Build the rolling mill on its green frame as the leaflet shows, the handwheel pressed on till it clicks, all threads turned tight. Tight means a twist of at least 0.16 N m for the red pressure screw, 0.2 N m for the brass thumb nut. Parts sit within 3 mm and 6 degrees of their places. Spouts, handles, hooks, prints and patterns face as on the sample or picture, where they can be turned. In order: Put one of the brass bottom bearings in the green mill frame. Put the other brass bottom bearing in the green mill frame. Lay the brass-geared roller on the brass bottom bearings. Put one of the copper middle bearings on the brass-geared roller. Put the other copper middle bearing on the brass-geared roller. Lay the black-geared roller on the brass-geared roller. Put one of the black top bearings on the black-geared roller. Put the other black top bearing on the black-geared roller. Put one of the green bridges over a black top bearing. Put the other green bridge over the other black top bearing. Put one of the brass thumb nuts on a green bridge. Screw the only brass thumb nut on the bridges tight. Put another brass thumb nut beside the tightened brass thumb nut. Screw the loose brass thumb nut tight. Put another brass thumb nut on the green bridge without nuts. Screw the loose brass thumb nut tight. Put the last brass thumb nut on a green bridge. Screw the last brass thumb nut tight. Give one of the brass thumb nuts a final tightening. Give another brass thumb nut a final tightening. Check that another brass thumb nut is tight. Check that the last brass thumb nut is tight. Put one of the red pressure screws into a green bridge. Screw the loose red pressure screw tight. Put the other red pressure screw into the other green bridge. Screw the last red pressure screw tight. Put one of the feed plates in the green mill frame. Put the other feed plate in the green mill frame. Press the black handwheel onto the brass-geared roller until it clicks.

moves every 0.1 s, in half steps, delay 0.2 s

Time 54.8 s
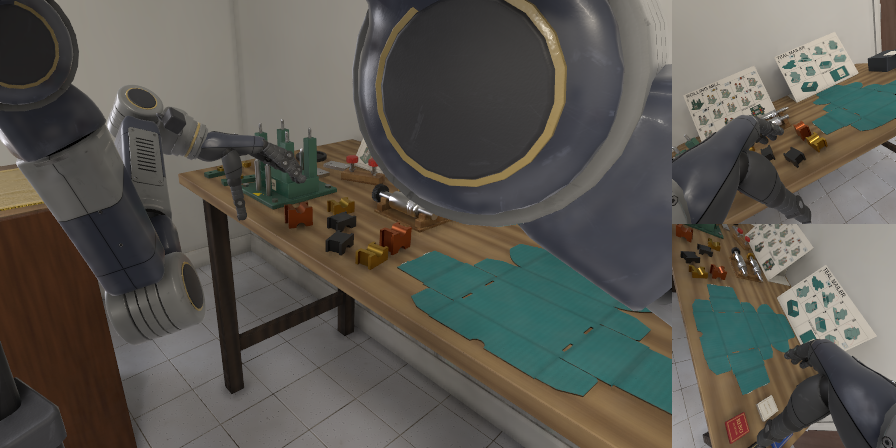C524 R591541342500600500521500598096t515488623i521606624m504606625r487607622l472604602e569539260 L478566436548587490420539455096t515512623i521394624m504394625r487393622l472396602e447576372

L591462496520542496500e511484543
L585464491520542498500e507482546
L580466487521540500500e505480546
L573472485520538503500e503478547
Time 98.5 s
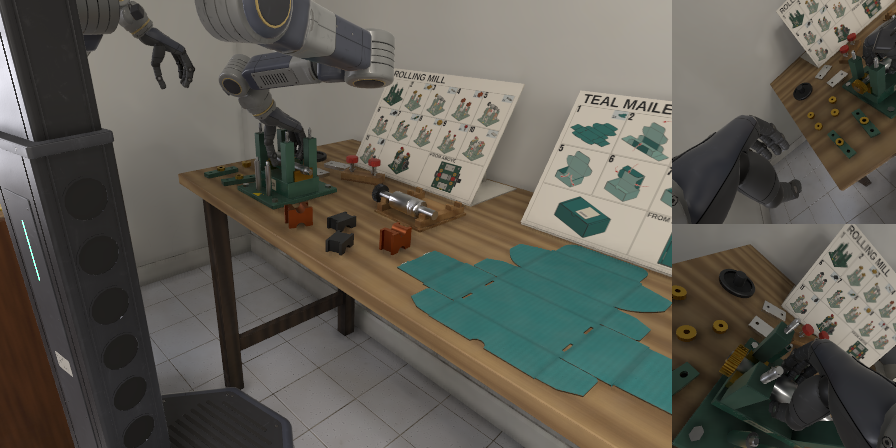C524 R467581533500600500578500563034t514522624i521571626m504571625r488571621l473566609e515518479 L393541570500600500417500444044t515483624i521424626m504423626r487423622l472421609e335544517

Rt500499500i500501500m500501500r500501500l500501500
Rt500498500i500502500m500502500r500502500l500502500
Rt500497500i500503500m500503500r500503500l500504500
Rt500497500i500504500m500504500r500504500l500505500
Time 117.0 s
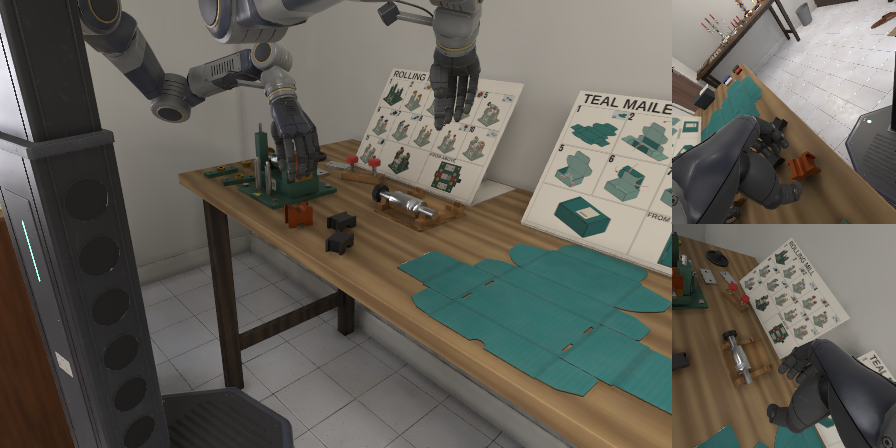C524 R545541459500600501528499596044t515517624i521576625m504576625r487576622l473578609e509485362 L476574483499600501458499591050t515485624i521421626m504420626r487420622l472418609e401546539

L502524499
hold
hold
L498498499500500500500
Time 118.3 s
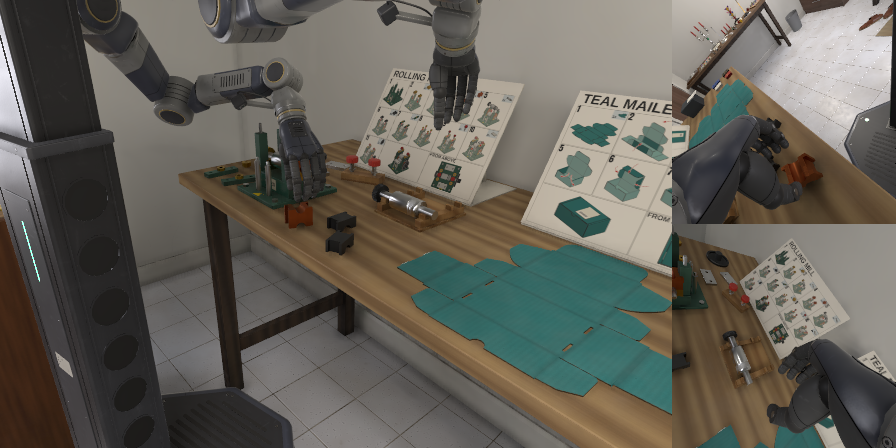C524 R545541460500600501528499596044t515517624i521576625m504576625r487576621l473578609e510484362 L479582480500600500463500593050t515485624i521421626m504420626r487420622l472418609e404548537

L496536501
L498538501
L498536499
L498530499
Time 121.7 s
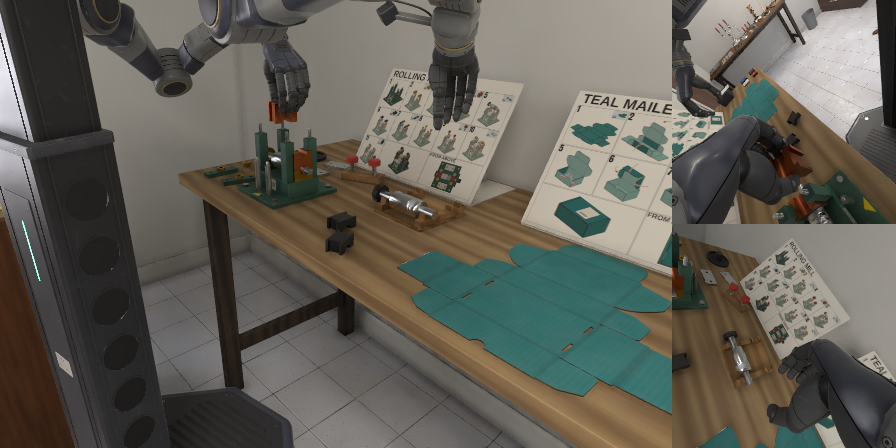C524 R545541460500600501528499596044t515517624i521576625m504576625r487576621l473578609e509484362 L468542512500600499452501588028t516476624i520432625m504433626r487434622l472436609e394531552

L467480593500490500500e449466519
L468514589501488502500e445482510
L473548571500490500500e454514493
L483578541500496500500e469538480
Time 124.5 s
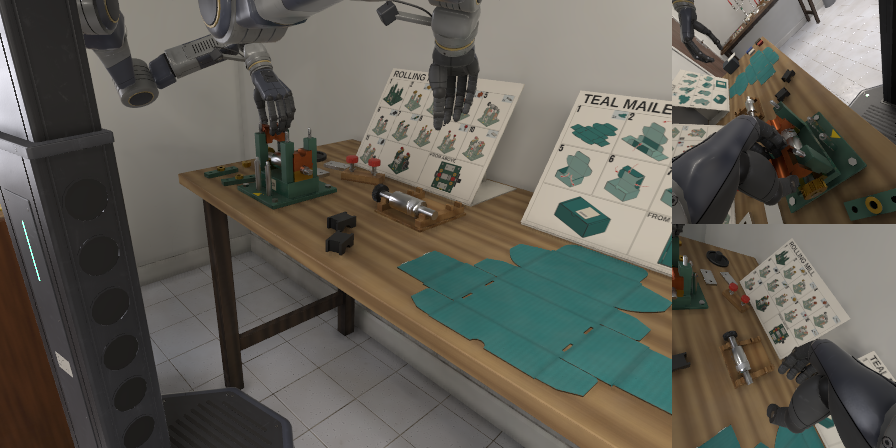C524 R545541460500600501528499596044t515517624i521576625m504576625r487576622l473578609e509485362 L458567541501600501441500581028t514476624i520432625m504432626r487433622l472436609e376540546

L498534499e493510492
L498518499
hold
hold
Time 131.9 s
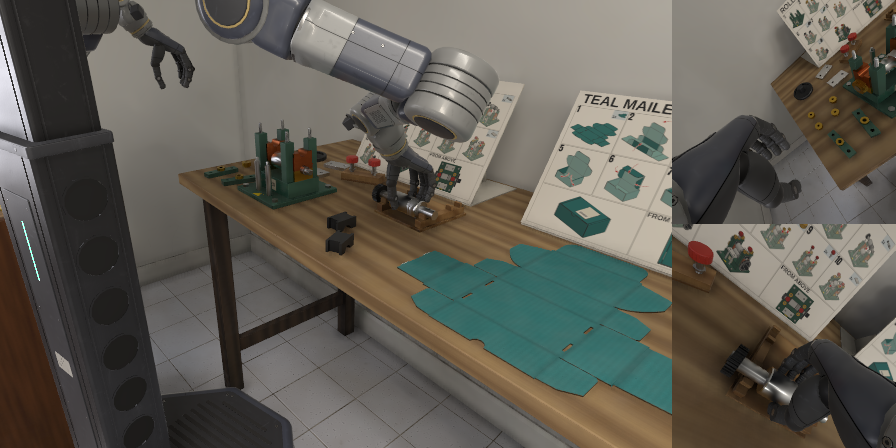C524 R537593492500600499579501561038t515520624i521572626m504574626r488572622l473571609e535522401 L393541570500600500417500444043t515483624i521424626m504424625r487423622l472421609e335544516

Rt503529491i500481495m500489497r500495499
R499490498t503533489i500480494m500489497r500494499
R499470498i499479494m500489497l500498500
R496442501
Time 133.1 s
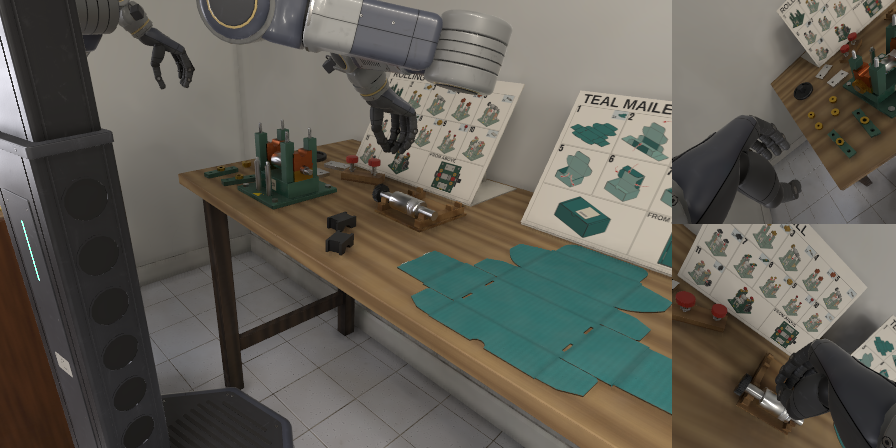C524 R526564498500600500579500562005t515539623i521559625m504558625r487563621l473560609e541511411 L393541570500600500417500444043t515483624i521424626m504424625r487423622l472421609e335544517

Rt500504501i500494500m500496501r500495500l500495500
Rt500504500i500494500m500495500r500495500
R501504498t500493500i500505500m500507500r500504500l500507500
R510520491t500483500i500516500m500516500r500511500l499514500
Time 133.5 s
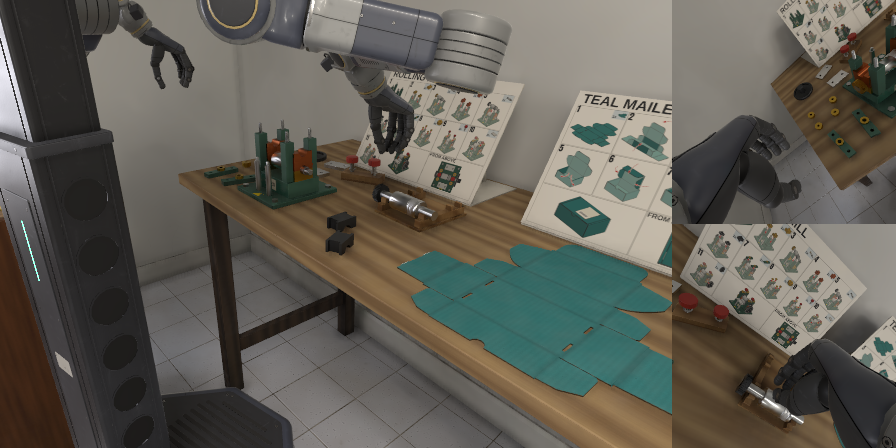C524 R526564498500600500579500562000t515540625i521554626m504554626r487557622l473554609e541511411 L393541570500600500417500444043t515483624i521424626m504424625r487423622l472421609e335544517

R524538482500502500500t500476500i500524500m500520500r501516500l499521501
R539560476t500477500i500523500m500521500r500518500l499522500
R544572472502502499500i500514499m500515499r500515500l501515499e483522455
R536562475r500510500l501510499
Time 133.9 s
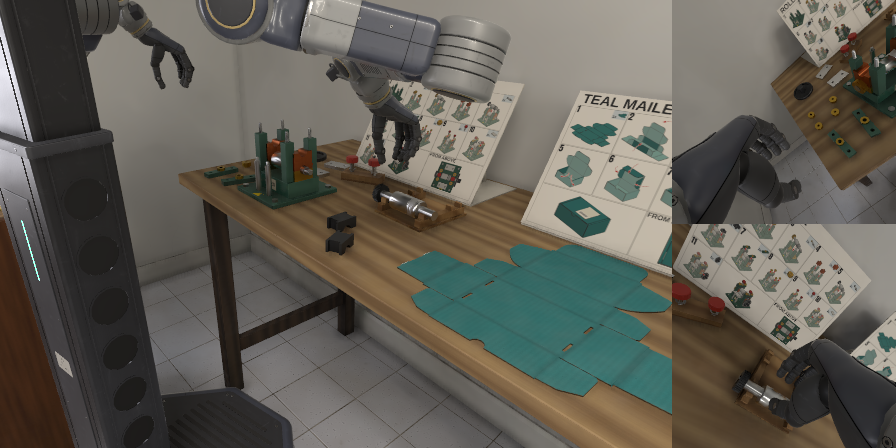C524 R529570496500600499579500561037t515521625i521573626m504571626r488570622l472572610e540513408 L393541570500600500417500444043t515483624i521424626m504424625r487423622l472421609e335544517

R524540482500502500500m500503500r500505500
R510518491
hold
R499498498
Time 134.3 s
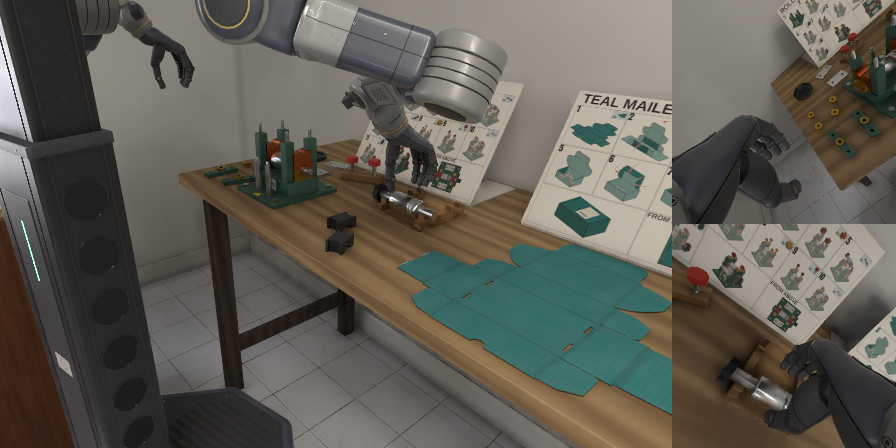C524 R536582491500600500580500560058t515510625i521583625m504583625r488583622l473586609e536517400 L393541570500600500417500444043t515483624i521424626m504424625r487423622l472421609e335544517

hold
R499502498
R500514500
R500526500502500499500
R499534498
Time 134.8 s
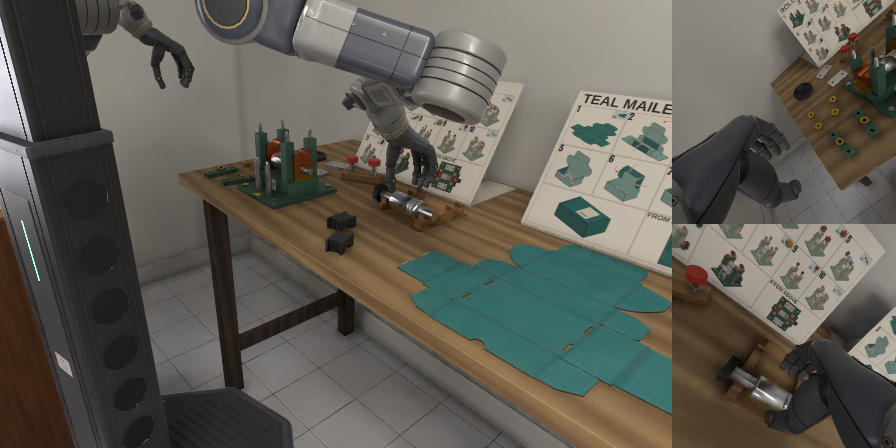C524 R536583491500600500580500560058t515510625i521583625m504583625r488584622l473586609e536518400 L393541570500600500417500444043t515483624i521424626m504424625r487423622l472421609e335544517

R499536498e495516504
R499532498
R498526499
R499514498
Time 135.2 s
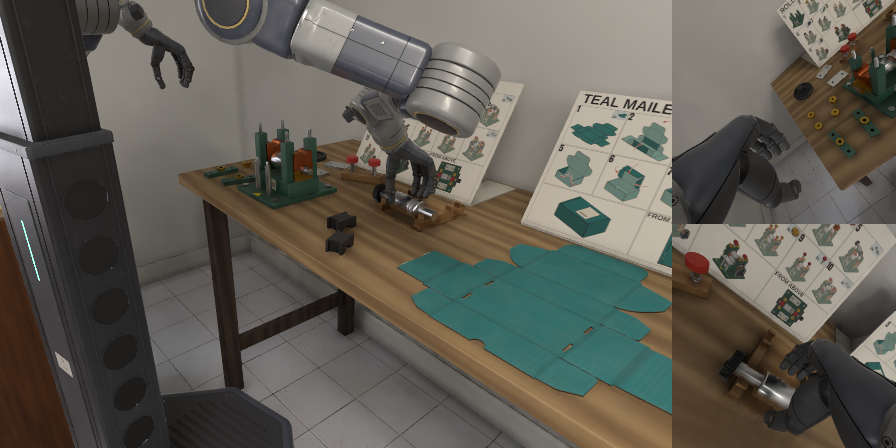C524 R537590492500600500580500560058t515510625i521583625m504583625r488584622l473586609e535522400 L393541570500600500417500444043t515483624i521424626m504424625r487423622l472421609e335544517

hold
hold
Rt500502500i500498501m500498500r500498500l500499500
Rt500505500i500494501m500495500r500495500l500495500
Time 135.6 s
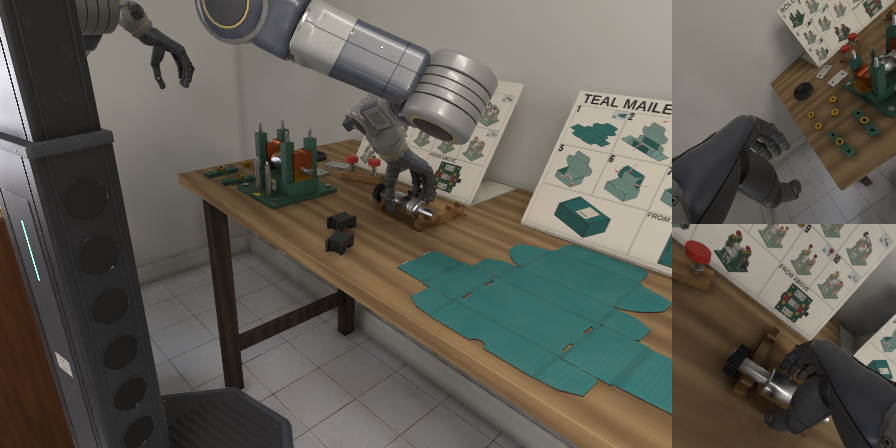C524 R537593492500600500580500560058t515510625i521583625m504583625r488584622l473586609e534523400 L393541570500600500417500444043t515483624i521424626m504424625r487423622l472421609e335544517

Ri500495500m500495500
Rt500504500i500495500m500495500r500495500l500496500
Rt500504500i500494500m500495500r500495500l500496500
Rt500504500m500495500r500495500l500496500
Rt500504500i500493500m500495500r500495500l500496500
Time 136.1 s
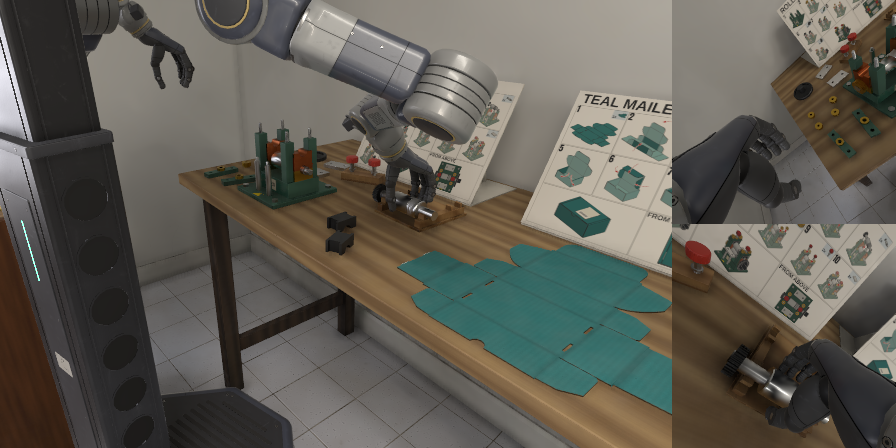C524 R537593492500600500580500560047t515515625i521577626m504577625r488578622l473580609e534523400 L393541570500600500417500444043t515483624i521424626m504424625r487423622l472421609e335544517

Rt500505500i500493500m500495500r500494500l500496500
Rt500505500i500498500m500495500r500495500l500496500
Rt500502499i500496499m500499499r500493500l500494500
Rt501518496i499488497m500496498r500497499l500492500
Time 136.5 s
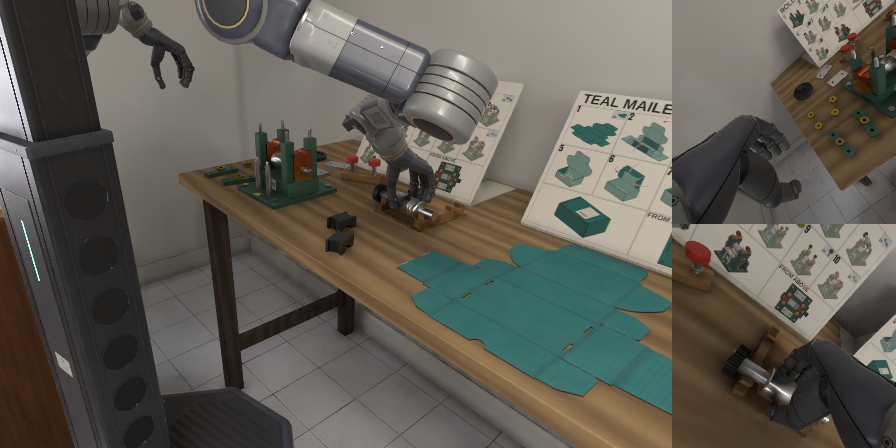C524 R537593492500600501580500560037t515519625i521571626m504571626r488571622l473575609e534523400 L393541570500600500417500444043t515483624i521424626m504424625r487423622l472421609e335544517

Rt503532490i499481494m500492497r500495498
Rt504540485i499477493m500489497r501493498
Rr501494498
Ri499476492l500498500
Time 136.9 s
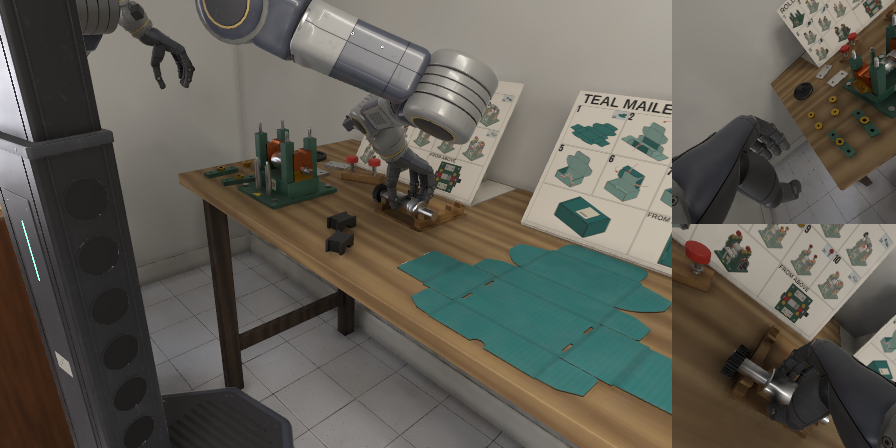C524 R537593492500600500580500560034t515521624i521570626m504570625r487570622l473567609e534523400 L393541570500600500417500444043t515483624i521424626m504424625r487423622l472421609e335544517

hold
Rm500489496
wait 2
Rl500497499
R498484499
R498466499
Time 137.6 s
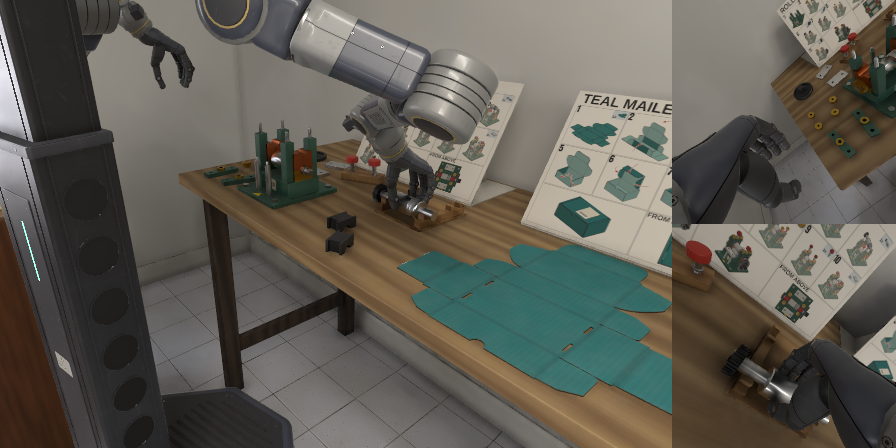C524 R537593492500600500580500560033t516522624i521570626m504570625r488570622l473567609e534523400 L393541570500600500417500444043t515483624i521424626m504424625r487423622l472421609e335544517

R496434501
R489400505e519454507
R473392514t501539485m501490497r500496499e524450524
R459398523e523462541
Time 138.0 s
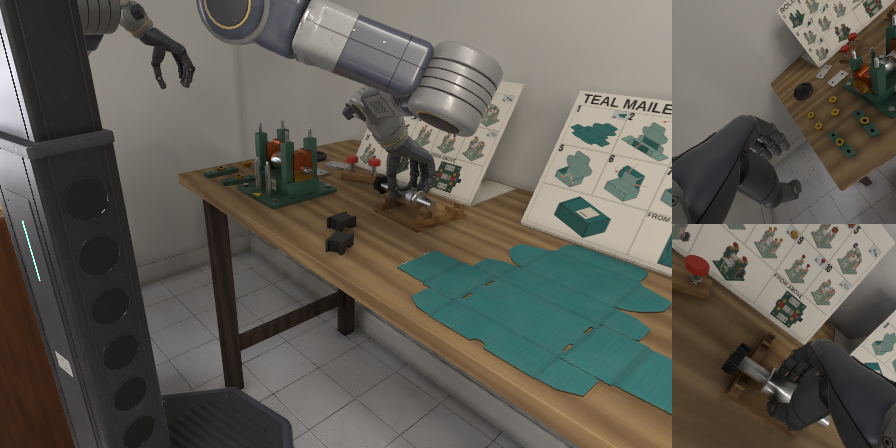C524 R536582492500600500580500560033t517521624i521570626m503570625r488569621l473565609e536518400 L394541570500600500417500444043t515483624i521424626m504424625r487423622l472421609e335544517

R445412531e523472562
R434424536e521480579
R425436541500498500500e516486595
R421444544e509486608
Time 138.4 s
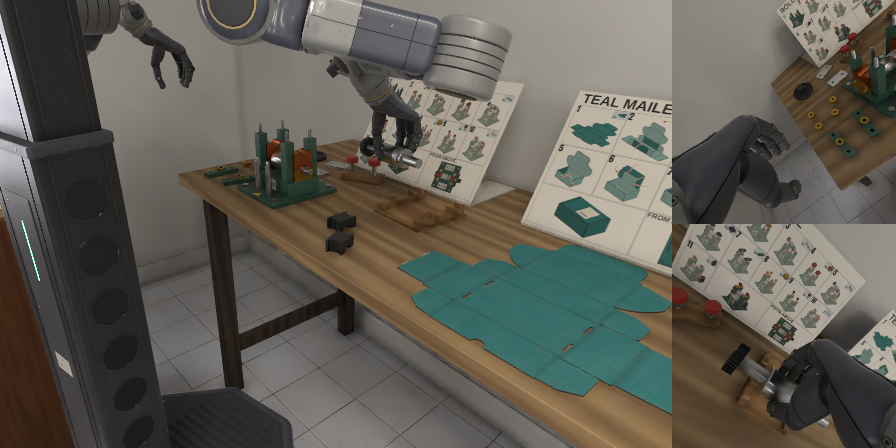C524 R525563499500600500580500560033t517521624i521570626m504570625r488569621l473565609e541511413 L394541570500600500417500444043t515483624i521424626m504424625r487423622l472421609e335544517

R417448545500498500500e501486615
R417448545e492486615
R417448545t500539485l501500500e482482616
R419450545500498500500e475454612
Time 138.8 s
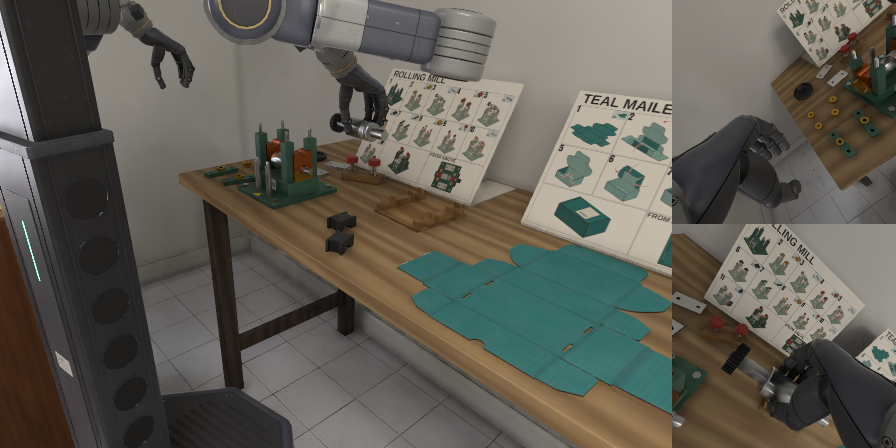C524 R507553509500600500579500561033t517521624i521570626m504570625r488569621l473565609e542509437 L393541570500600500417500444043t515483624i521424626m504424625r487423622l472421609e335544517

R419450545e469416605
R419448545e459402595
R417450545500498500500e445400587
R417454545e437414577
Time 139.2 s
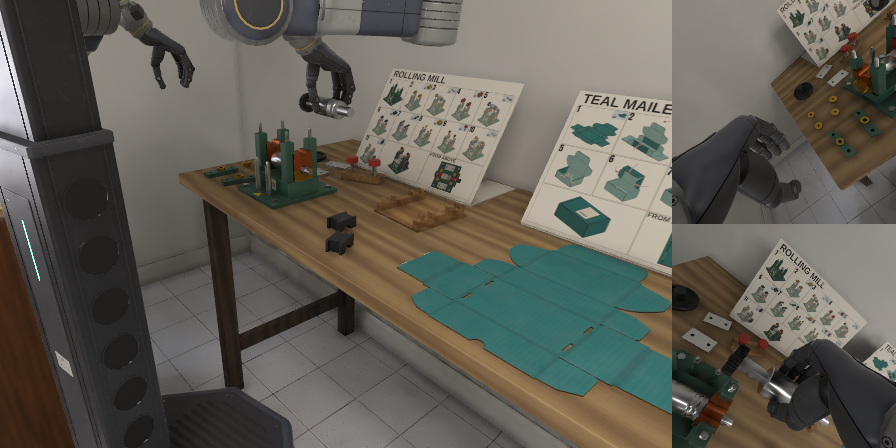C524 R492545518500600500579500562033t516521624i521570626m504570625r488570621l473566609e537499456 L393541570500600500417500444043t515483624i521424626m504424625r487423622l472421609e335544517

R417474545e433438570
R421502544501498502500e432476566
R439538533e449516553
R463572517e465540537
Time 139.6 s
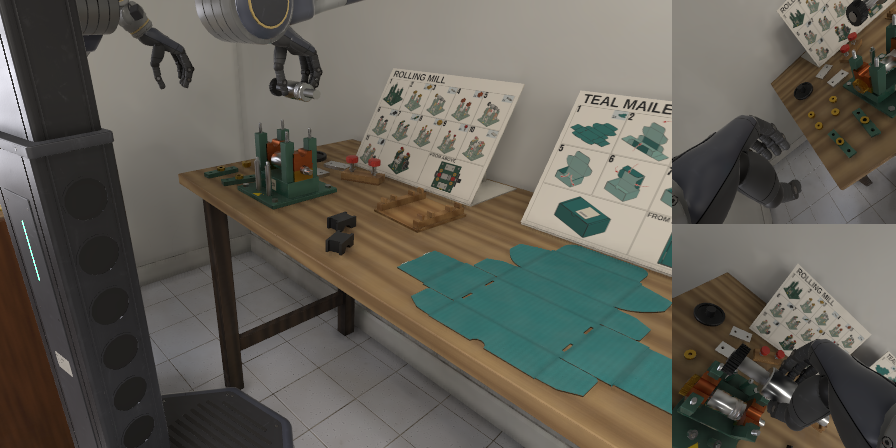C524 R471540531500600499578500563033t516522624i521570626m504570625r488570621l473566609e519481478 L393541570500600500417500444043t515483624i521424626m504424625r487423622l472421609e335544516

R487582506e485544519
R499574498t500538485m501489496l499500500e491538511
R501556496e499530504
R499542496e495526506
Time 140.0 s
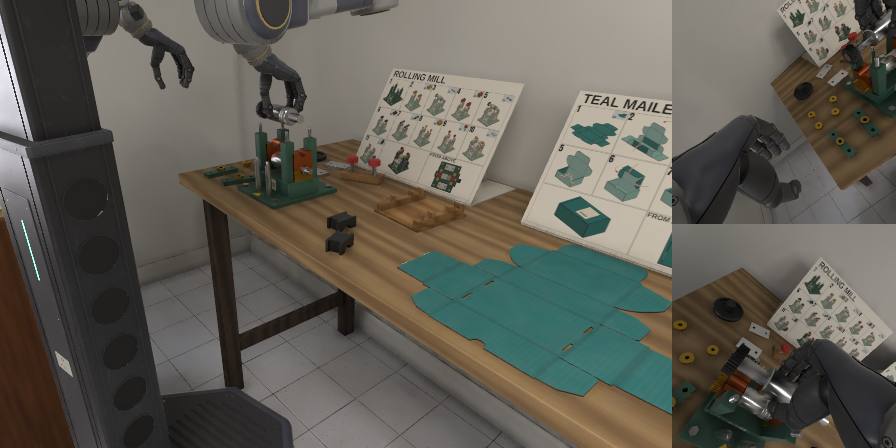C524 R466557534500600499578500563033t516521624i521570626m504570625r488570621l473566609e514490484 L393541570500600500417500444043t515483624i521424626m504424625r487423622l472421609e335544517

R501524496e497520503
R501504498e500504500 Le499500502
Re500500500
Le500500506
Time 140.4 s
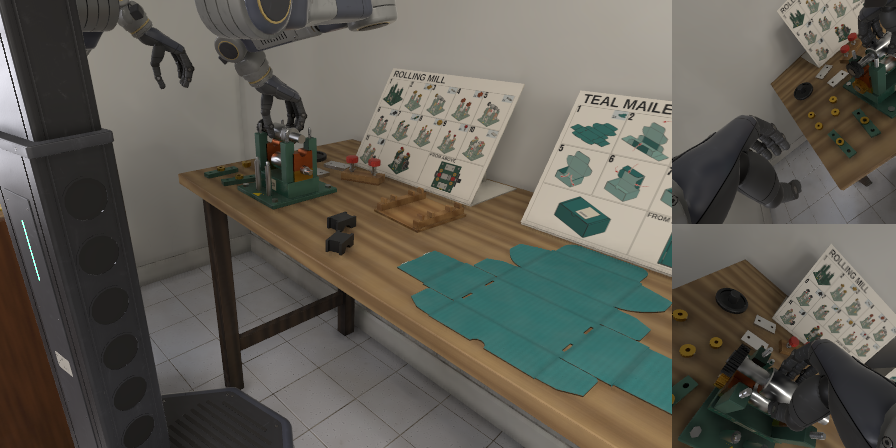C524 R466565534500600499578500563033t515521624i521570626m505570625r488570621l473566609e514494484 L393541570500600500417500444043t515483624i521424626m504424625r487423622l472421609e335544516

Re498494501
hold
hold
R501492496502498501500
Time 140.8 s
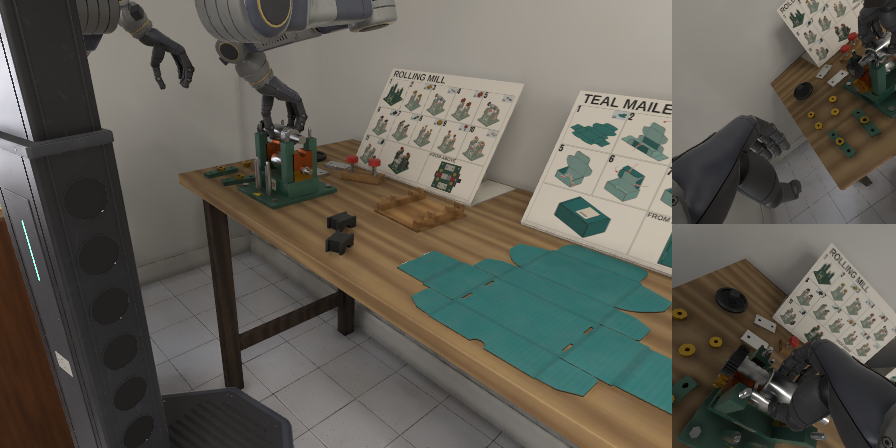C524 R466564534500600500578500563033t515521624i521570626m505570625r488570621l473566609e514494484 L393541570500600500417500444043t515483624i521424626m504424625r487423622l472421609e335544516

R503494497504496501500
R503502497
R501510496
R499514496
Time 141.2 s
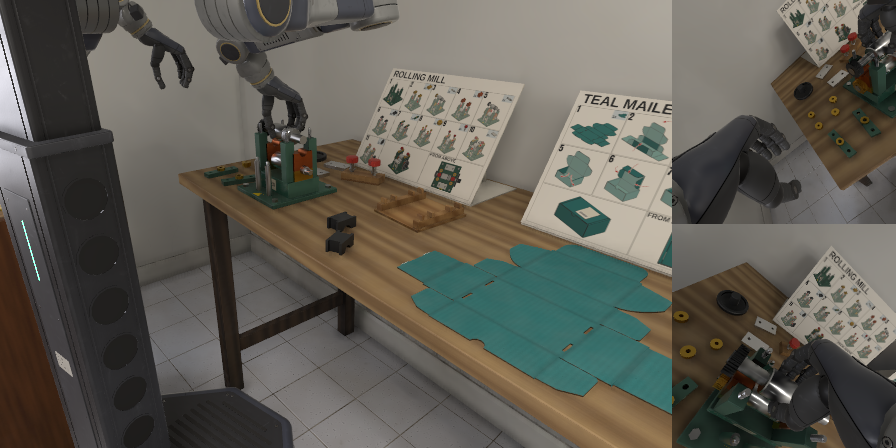C524 R467565534500600501576499564033t515521624i521570626m505570625r488570621l473566609e515494484 L393541570500600500417500444043t515483624i521424626m504424625r487423622l472421609e335544516

R499514498
R501514498
R501512496
hold
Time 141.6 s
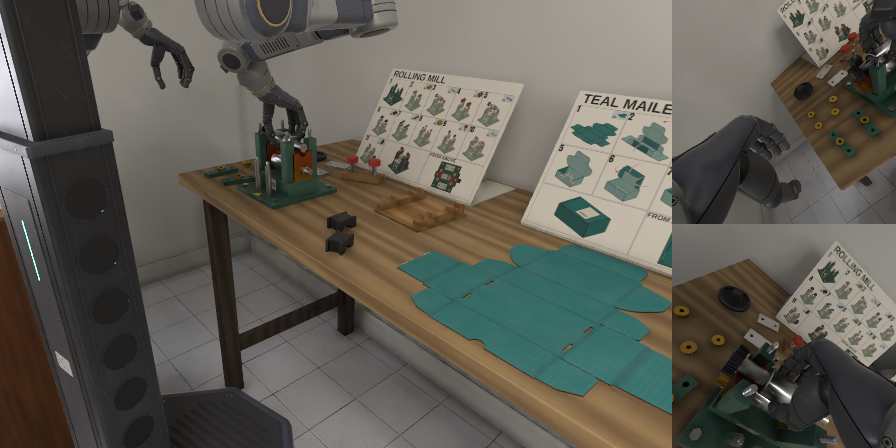C524 R467570534500600501576499564033t515521624i521570626m505570625r488570621l473566609e514497484 L393541570500600500417500444043t515483624i521424626m504424625r487423622l472421609e335544516

hold
R499492498
hold
R501498498t500530491i499482495m500492497r500496499l500499500
Rt500511498i500494499m500497499r500499500
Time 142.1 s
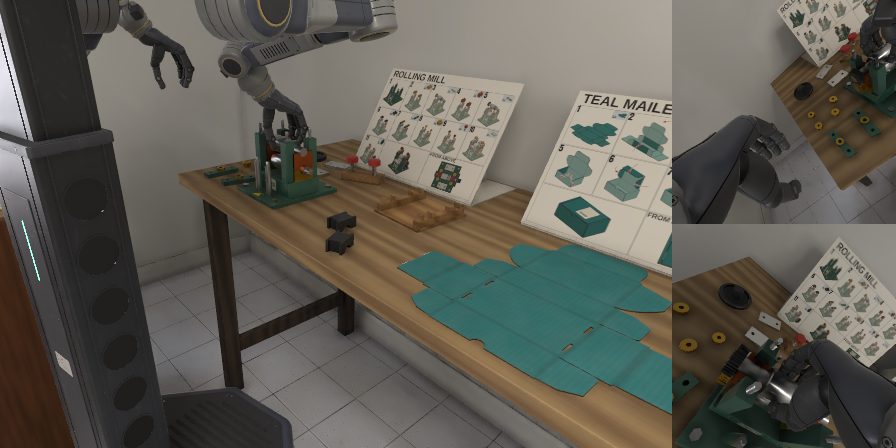C524 R467572534500600501577499564033t515521624i521570626m505570625r488570621l473566609e514498484 L393541570500600500417500444043t515483624i521424626m504424625r487423622l472421609e335544516

R501496496t500499500i500501500m500501500r500501500l500501500
Rt500498500i500502500m500502500r500502500l500503500e497492503
Rt500498500i500503500m500503500r500504500l500504500
Rt500497500i500504500m500504500r500505500l500505500
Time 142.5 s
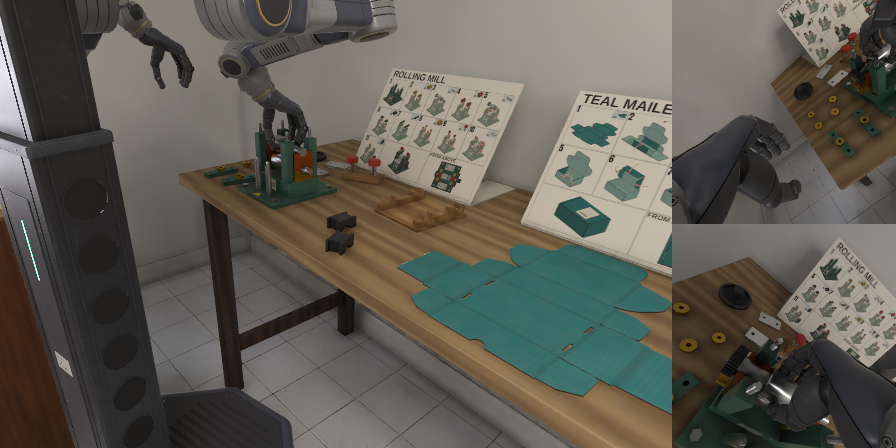C524 R467572534500600501577499564037t515519625i521571626m504571625r487571622l473567609e514498484 L393541570500600500417500444043t515483624i521424626m504424625r487423622l472421609e335544516

Rt500491499i500510499m500511500r500511500l500515500
Rt500493500m500508500r500507500
Rt500497500i500505500
Ri500501500
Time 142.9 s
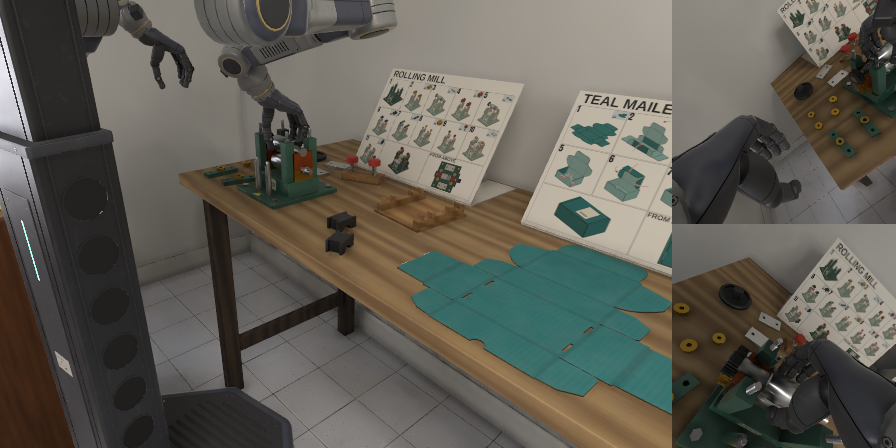C524 R467571534500600501577499564054t515512624i521580625m504581626r487581622l473581609e514497484 L393541570500600500417500444043t515483624i521424626m504424625r487423622l472421609e334544517

R501496498
R501484498
R499470498
R499454498
R501444496
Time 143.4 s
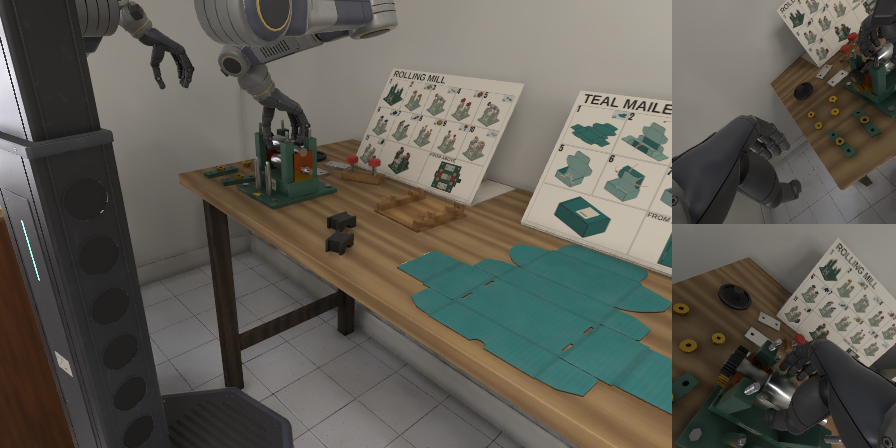C524 R467569534500600501577499564055t515512624i521581625m504582626r487581622l473584609e515496484 L393541570500600500417500444043t515483624i521424626m504424625r487423622l472421609e334544517

R501450496e501470498
R499462498
R499480498
hold
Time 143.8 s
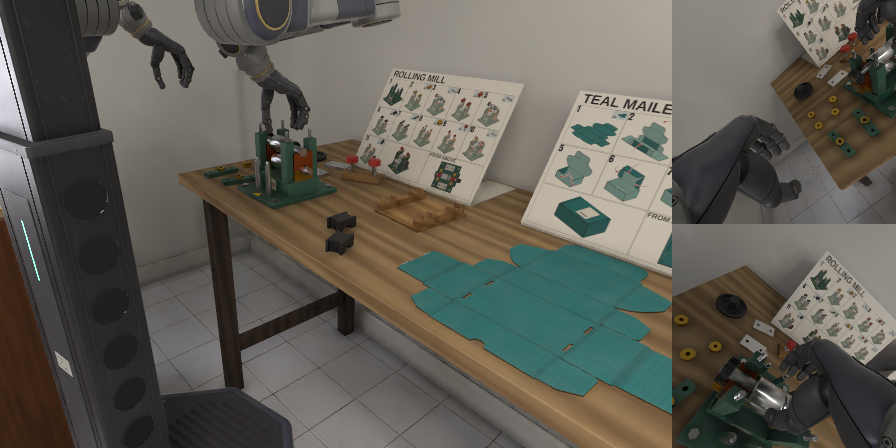C524 R467560534500600501577499564055t515512624i521581625m504582626r487581622l473584609e515491483 L393541570500600500417500444043t515483624i521424626m504424625r487423622l472421609e335544516

hold
R501498498
hold
hold
hold
